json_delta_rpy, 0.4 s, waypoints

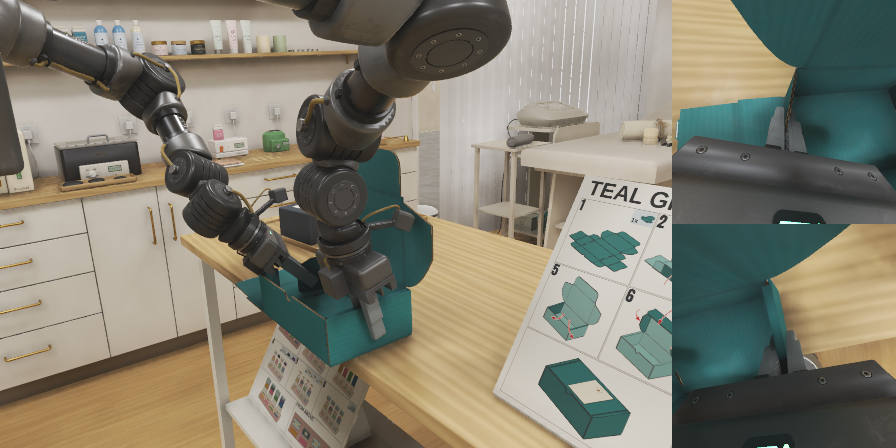R 510 -103 927, 28 0 -96, -1 -100 0, 9. L 539 121 923, 69 -24 -68, -34 -94 -1, 2. Base. Camera 111 -651 1271, 52 81 -28, 84 -55 -5

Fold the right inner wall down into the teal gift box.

{"right": {"position": {"x": 0.6, "y": -0.6, "z": -0.1}, "rotation": {"roll": 0.2, "pitch": 0.1, "yaw": 0.4}, "grip": 0.00}, "left": {"position": {"x": 2.2, "y": 0.7, "z": -4.3}, "rotation": {"roll": 0.3, "pitch": -0.9, "yaw": 0.0}, "grip": 0.20}}
